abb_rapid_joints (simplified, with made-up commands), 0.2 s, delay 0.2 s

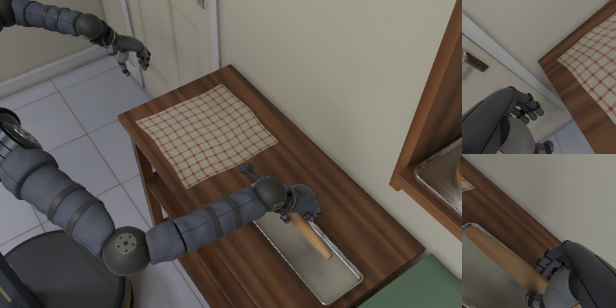R joints 28 77 -25 70 84 -53 -11, 529 -634 896, 0 0 -100, 100 -9 0, 28, tips 15 24 124, 21 67 126, 4 67 125, -13 65 121, -28 64 109. L joints 73 34 -79 106 45 -77 62, 567 76 914, 0 0 -100, -98 17 0, 42, tips 15 -19 124, 21 -75 125, 4 -76 125, -12 -76 122, -28 -78 109. Torso joints 663. Base. Camera -47 -1044 1955, 43 48 -76, 73 -69 -2
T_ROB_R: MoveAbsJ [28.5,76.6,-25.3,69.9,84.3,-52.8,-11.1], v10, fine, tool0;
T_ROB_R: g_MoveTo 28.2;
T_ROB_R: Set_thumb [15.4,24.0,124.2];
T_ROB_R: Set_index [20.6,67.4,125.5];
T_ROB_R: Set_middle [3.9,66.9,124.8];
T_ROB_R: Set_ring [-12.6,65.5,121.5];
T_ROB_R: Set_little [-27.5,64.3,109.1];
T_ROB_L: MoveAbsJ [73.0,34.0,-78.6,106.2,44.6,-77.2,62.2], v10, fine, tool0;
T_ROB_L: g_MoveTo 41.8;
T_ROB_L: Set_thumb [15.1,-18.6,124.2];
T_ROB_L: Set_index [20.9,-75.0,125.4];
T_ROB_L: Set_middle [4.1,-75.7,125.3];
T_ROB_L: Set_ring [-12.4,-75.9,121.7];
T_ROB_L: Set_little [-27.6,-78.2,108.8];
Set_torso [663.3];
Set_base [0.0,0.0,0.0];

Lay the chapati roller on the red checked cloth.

T_ROB_R: MoveAbsJ [25.9,77.8,-27.7,89.7,71.0,-52.3,13.3], v400, fine, tool0;
T_ROB_R: g_MoveTo 13.8;
T_ROB_R: Set_thumb [16.1,40.8,120.1];
T_ROB_R: Set_index [21.0,57.5,123.2];
T_ROB_R: Set_middle [4.0,63.1,123.3];
T_ROB_R: Set_ring [-12.4,63.5,121.0];
T_ROB_R: Set_little [-27.5,64.2,109.1];
T_ROB_L: g_MoveTo 41.7;
T_ROB_L: Set_thumb [15.3,-18.9,124.3];
T_ROB_L: Set_index [20.9,-74.4,125.6];
T_ROB_L: Set_middle [4.1,-75.6,125.3];
T_ROB_L: Set_ring [-12.4,-75.7,121.7];
T_ROB_L: Set_little [-27.5,-79.0,109.0];
